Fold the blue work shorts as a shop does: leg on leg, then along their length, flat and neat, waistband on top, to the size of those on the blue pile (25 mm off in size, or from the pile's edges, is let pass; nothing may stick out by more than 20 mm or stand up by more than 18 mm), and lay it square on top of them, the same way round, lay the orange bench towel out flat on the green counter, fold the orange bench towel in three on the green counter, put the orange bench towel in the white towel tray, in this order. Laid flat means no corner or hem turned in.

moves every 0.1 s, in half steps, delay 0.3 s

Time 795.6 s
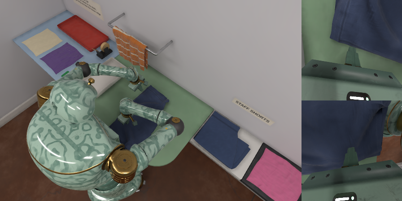C559 R460770367488599498436491423000e531704331 L478769428523597507437520425000e392712433

R531500442493500505500 L459500435491500510500
R533502440493498502500 L464500432491500510500
R533504440493498502500 L467500427491500510500
R530504443493500502500 L468500425489500509500
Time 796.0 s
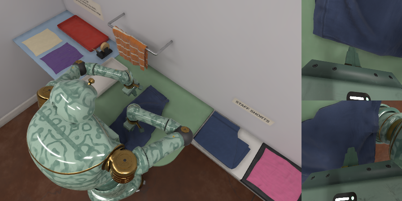C559 R468770355484598493437484424000e539704318 L468768415517599501437512423000e388711434

R526504445493500502500 L471500425491500510500
R522506449493500502500 L472500423491500510500
R519506455493500502500 L474500422491500510500
R512506463493500502500 L474500422491502510500
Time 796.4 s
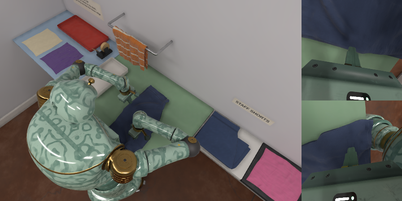C559 R475771342483598488437480425000e544704306 L461768400510599494436502423000e389710434

R504508471494500503500 L474500425491502510500
R496508480 L474500422492500509500
R494506486497500500500 L473502416493500507500
R492508488 L474502409493500507500
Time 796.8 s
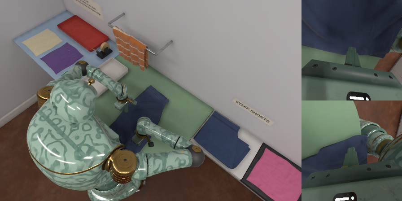C559 R479772333481597483438475426000e545704298 L455768383503599488436492423000e395711432

R491510489 L474504406493500507500e547522472
R491510492 L476508416495500506500
R494512495 L481512432496500507500
R497516497 L488516457496502507500
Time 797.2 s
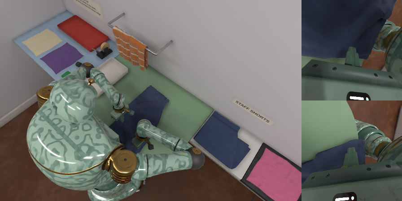C559 R477774330481596482438474426000e545705297 L449769364497599483437485424000e404714428

R499518499 L495520479496502504500
R499518499 L498524493
R499516499 L500526500
R500510500 L499518501
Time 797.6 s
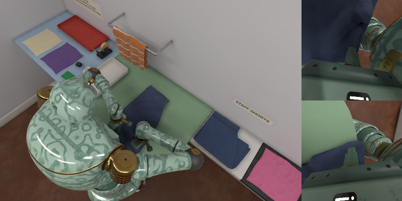C559 R477777329481596482438474426000e544708297 L446772352492598481437480425000e410718423

hold
hold
hold
hold
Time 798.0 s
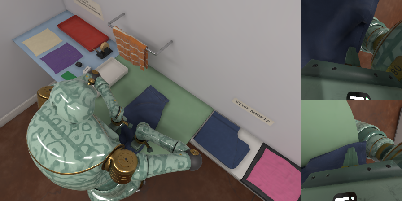C559 R476780329481596482438474426000e544709297 L445776352491598480437479425000e408721423

R499504499
R499506499
R500506500
hold
hold
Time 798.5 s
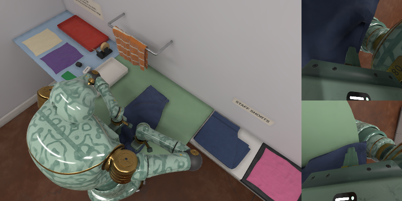C559 R476781329481596482438474426000e544710297 L445776352492598480437479425000e408721423

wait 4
L500502500
L501506499
L499512499501500501500
L499516499
L499516499
L499516499501500501500
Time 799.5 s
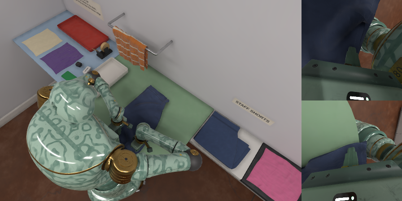C559 R476781329481596482438474426000e544710297 L445778351491598480437479425000e408722422

L500512500
L500508500
R500506500 L499506499
hold
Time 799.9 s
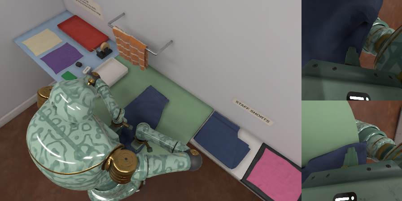C559 R476781329481596482438474426000e544710297 L445781351490598481438479425000e408723421

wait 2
L500504500
L496502502499500501500
L492504503
L487504505
L485502508
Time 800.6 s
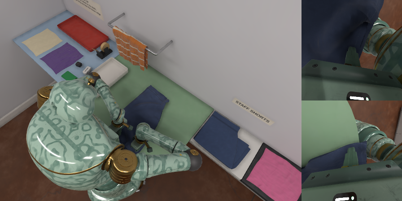C559 R476781329481596482438474426000e544710297 L445781351490598481438479425000e408723421

L485502508
L485502508
L483502506
L483502506
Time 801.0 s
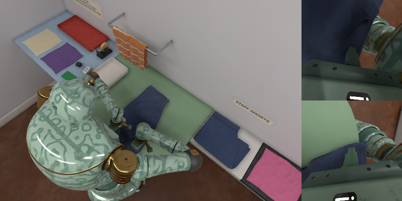C559 R476781329480596482438474426000e544710297 L443781353490598481438479425000e405723422

L485502508
L485502508
L485502508
L483502509
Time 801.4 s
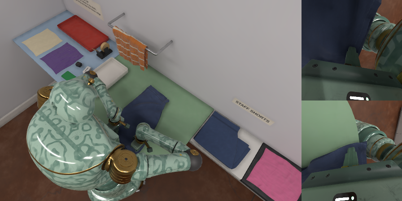C559 R476781329480596482438474426000e544710297 L440781354490598481438479425000e402723424

L486502506
hold
hold
hold
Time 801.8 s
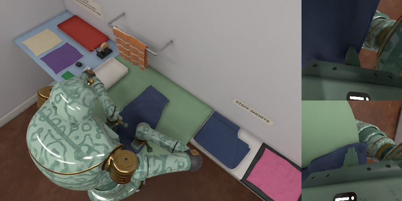C559 R476781329480596482438474426000e544710297 L437781356490598481437479425000e399722425

R501494499 L497490500
R501482499 L497476500
R499472499501500499500 L499468501501500499500
R500466500503498497500 L500466503503500497500
R505470507507500495500 L503470508506500497500
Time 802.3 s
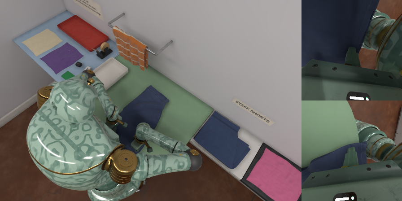C559 R477780329481596482438474426000e544708297 L437779356490598481438479425000e400721426

R509476517510500492500 L508474518507500495500
R515480525510500492500 L514478529508500494500
R522482536510500492500 L517482540510500495500
R526486545511500491500 L522484556510500495500
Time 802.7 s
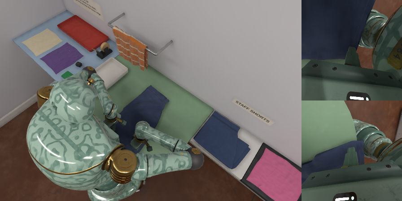C559 R477773330483598486437478425000e545704298 L437773357492598484437482424000e402715428

R532488557511500491500 L527486565510500492500e471480517
R537490566511500491500 L532490578510500492500e465484517
R542492573511500491500 L535492586508500494500e467484516
R542494570510500492500 L537494585508500494500e471486511
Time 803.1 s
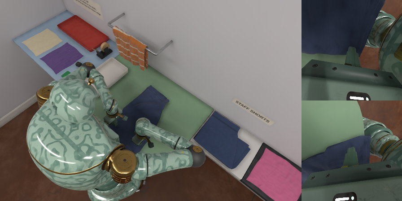C559 R482770338489599493437488424000e546701301 L442769367497599490437490423000e399709432

R540496566508500494500 L532496578507500495500
R531498552505500494500 L526498561506500497500
R523500537504500496500 L519498544506500497500
R512500519 L511498524
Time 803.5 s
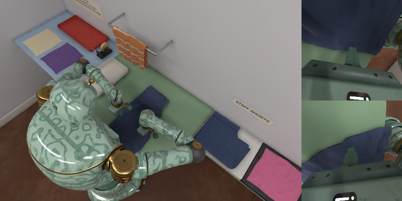C559 R491768354495600500436497423000e545698305 L450767386501600496436498423000e392706435

R503500506503500500500
hold
L499500499
hold
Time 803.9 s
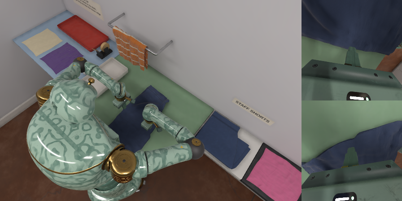C559 R496768361498600502436500423000e545698306 L453767394503600499436501423000e391705435

hold
hold
R498498496 L499500499
hold
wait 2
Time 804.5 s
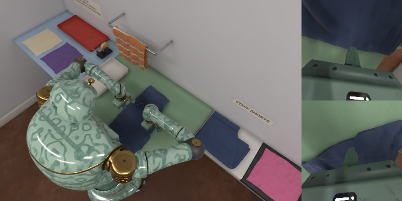C559 R496768361498600503436501423000e545698306 L453767394503600499436501423000e391706435

R499504501499500499540 L502502504500500500540
R499508504499500499540 L503506508501502501540
R499512507499502499540 L508512512501502501540
R499516507500504497540 L511516515501504501540
R497520506500504497532 L512520516501504501540
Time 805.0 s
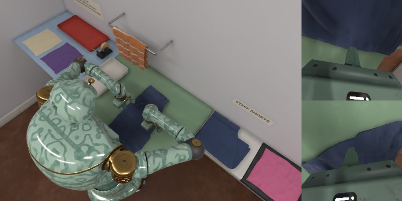C559 R495768361498600502436501423024e545699307 L453768394503600499436501423011e391706435

R499524504497504497500 L509524514503504503500
R500526503499504499500 L506528508
R499528501 L503528503501502501500
R500526500 L500526500
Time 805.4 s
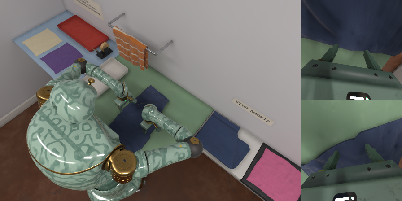C559 R495772362500600502434501425080e543701310 L456772398501600500434501425080e392708434

R500524500499500499500 L499524499
R500520500 L499520499
R499514499 L500514500
L500506500
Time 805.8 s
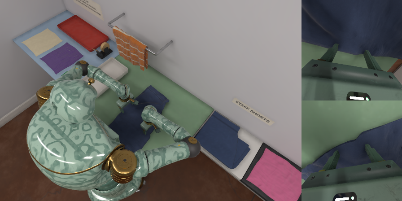C559 R495778363500600501433501426080e542705310 L456778398500600501433501426080e393712432

hold
hold
hold
R499502499 L499502499
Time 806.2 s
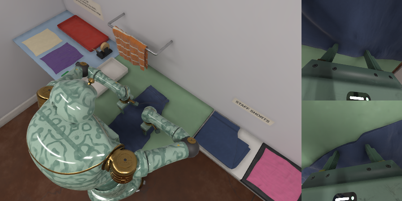C559 R495781363501600501433501426080e542706310 L456780398500600501433501426080e392713432

R500504500
L500504500
R499504499 L500504500
L500504500
hold
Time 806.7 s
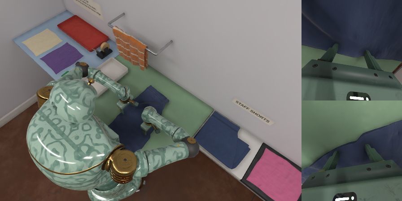C559 R495781363501600500433501426080e542706310 L456781398500600501433501426080e392713432

L499504499
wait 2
R499506499500500500497 L500504500500500500497
hold
R499504499500500500497 L500504500500500500497
R500504500500500500497
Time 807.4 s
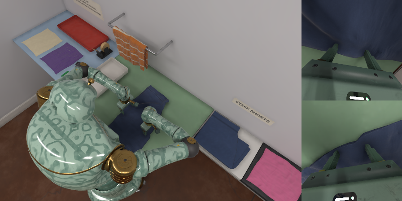C559 R495781363501600501433501426080e542706310 L456781398500600501433501426080e392714432

L500504500500500500497
R500504500500500500497
L499506501500500500497
R501506499500500500497
